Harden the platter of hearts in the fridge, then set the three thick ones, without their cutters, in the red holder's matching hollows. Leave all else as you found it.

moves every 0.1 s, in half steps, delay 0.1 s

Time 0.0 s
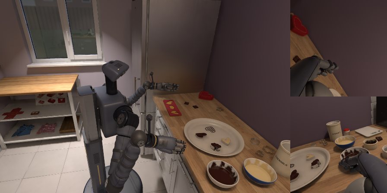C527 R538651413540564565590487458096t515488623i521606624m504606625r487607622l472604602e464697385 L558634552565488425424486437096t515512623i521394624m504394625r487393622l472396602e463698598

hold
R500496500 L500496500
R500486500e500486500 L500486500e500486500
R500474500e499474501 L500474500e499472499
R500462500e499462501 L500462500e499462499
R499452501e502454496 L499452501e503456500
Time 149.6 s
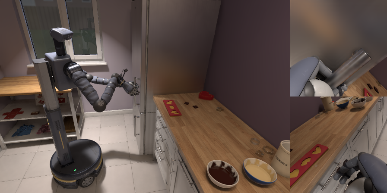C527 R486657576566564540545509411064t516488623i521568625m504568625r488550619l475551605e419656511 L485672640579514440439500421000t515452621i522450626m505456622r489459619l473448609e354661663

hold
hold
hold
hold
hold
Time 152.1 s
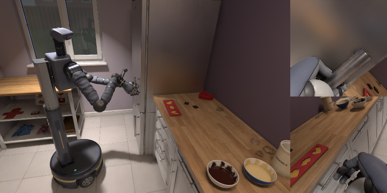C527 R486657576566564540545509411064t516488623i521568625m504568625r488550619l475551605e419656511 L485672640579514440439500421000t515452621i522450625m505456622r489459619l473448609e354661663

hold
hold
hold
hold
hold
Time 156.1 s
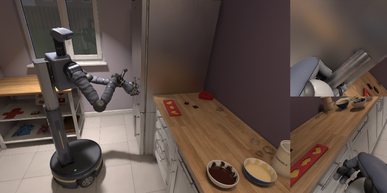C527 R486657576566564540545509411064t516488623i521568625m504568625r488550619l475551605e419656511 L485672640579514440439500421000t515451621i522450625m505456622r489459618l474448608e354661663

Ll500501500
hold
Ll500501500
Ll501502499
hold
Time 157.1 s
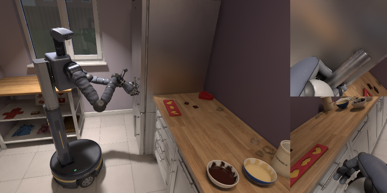C527 R486657576566564540545509411064t516488623i521568625m504568625r488550619l475551605e419656511 L485672640579514440439500421000t515451621i522450625m505456622r489459618l473447609e354661663

Ll501502499
hold
hold
Ll500501500
hold
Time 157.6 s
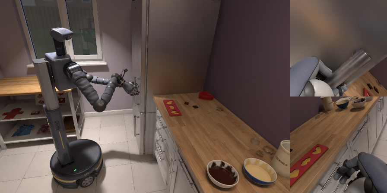C527 R486657576566564540545509411064t516488623i521568625m504568625r488550619l475551605e419656511 L485672640579514440439500421000t515451621i522450625m505456622r489459618l473447608e354661663

hold
hold
Ll500502499
hold
hold
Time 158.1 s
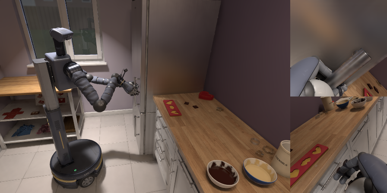C527 R486657576566564540545509411064t516488623i521568625m504568625r488550619l475551605e419656511 L485672640579514440439500421000t515451621i522450625m505456622r489459618l473447609e354661663

hold
hold
hold
hold
hold
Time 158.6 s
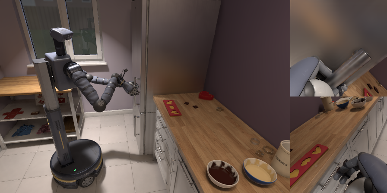C527 R486657576566564540545509411064t516488623i521568625m504568625r488550619l475551605e419656511 L485672640579514440439500421000t515451621i522450625m505456622r489459618l473447608e354661663

hold
hold
hold
hold
hold
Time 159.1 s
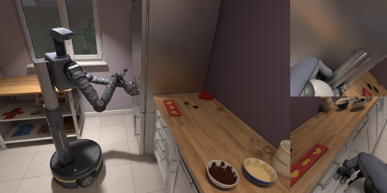C527 R486657576566564540545509411064t516488623i521568625m504568625r488550619l475551605e419656511 L485672640579514440439500421000t515451621i522450625m505456622r489459618l473447608e354661663

Ll500501500
hold
hold
hold
hold
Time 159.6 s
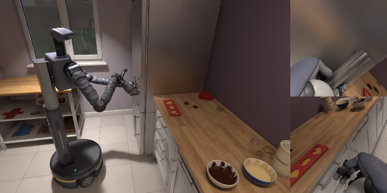C527 R486657576566564540545509411064t516488623i521568625m504568625r488550619l475551605e419656511 L485672640579514440439500421000t515451621i522450625m505456622r489459618l473447609e354661663

hold
hold
hold
hold
hold
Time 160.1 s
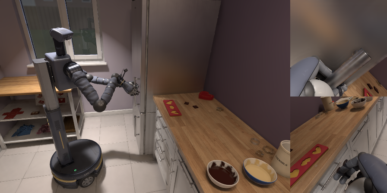C527 R486657576566564540545509411064t516488623i521568625m504568625r488550619l475551605e419656511 L485672640579514440439500421000t515451621i522450625m505456622r489459618l473447609e354661663

hold
hold
hold
Ll501502500
hold
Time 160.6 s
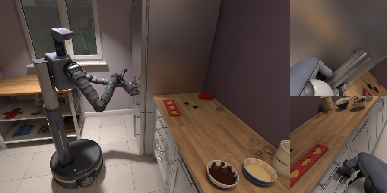C527 R486657576566564540545509411064t516488623i521568625m504568625r488550619l475551605e419656511 L485672640579514440439500421000t515451621i522450625m505456622r489459618l473447609e354661663

hold
Ll501503499
hold
hold
hold
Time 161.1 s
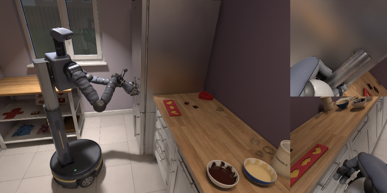C527 R486657576566564540545509411064t516488623i521568625m504568625r488550619l475551605e419656511 L485672640579514440439500421000t515451621i522450625m505456622r489459618l473447609e354661663

hold
hold
Lt510461469
Ll500502499
hold
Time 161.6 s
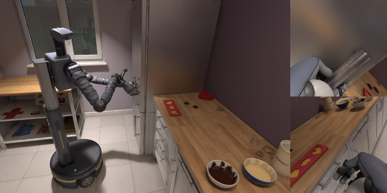C527 R486657576566564540545509411064t516488623i521568625m504568625r488550619l475551605e419656511 L485672640579514440439500421000t515451621i522450625m505456622r489459618l473447609e354661663

hold
hold
hold
hold
hold
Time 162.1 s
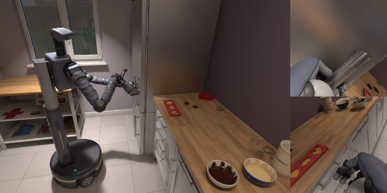C527 R486657576566564540545509411064t516488623i521568625m504568625r488550619l475551605e419656511 L485672640579514440439500421000t515451621i522450625m505456622r489459618l473447608e354661663

hold
hold
hold
hold
hold
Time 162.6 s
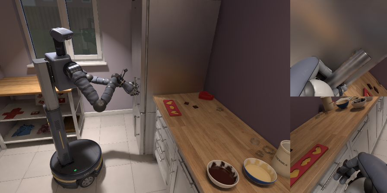C527 R486657576566564540545509411064t516488623i521568625m504568625r488550619l475551605e419656511 L485672640579514440439500421000t515451621i522450625m505456622r489459618l473447608e354661663

hold
hold
hold
hold
hold
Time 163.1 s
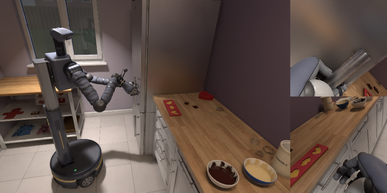C527 R486657576566564540545509411064t516488623i521568625m504568625r488550619l475551605e419656511 L485672640579514440439500421000t515451621i522450625m505456622r489459618l473447608e354661663

hold
hold
hold
hold
Ll501502500
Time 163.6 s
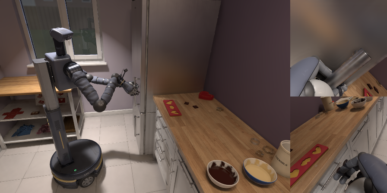C527 R486657576566564540545509411064t516488623i521568625m504568625r488550619l475551605e419656511 L485672640579514440439500421000t515451621i522450625m505456622r489459618l473447608e354661663

hold
hold
Ll501503499
hold
hold
